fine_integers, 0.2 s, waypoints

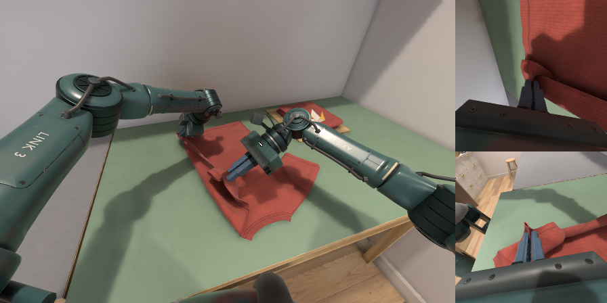R 435 74 95, -47 70 -53, 82 57 3, 4. L 656 300 52, 24 62 -75, -79 -32 -52, 3. Base. Head 11 39. Camera 113 17 438, 76 15 -63, 20 -98 0
43541,7424,9482,-9963,-19514,-5883,445,65618,30010,5204,-20965,12024,1383,338,0,0,0,1993,6818

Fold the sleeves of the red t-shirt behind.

44453,5965,7763,-9881,-19336,-5952,625,66034,29466,4692,-20823,11992,1517,0,-7,-11,1,1993,6819
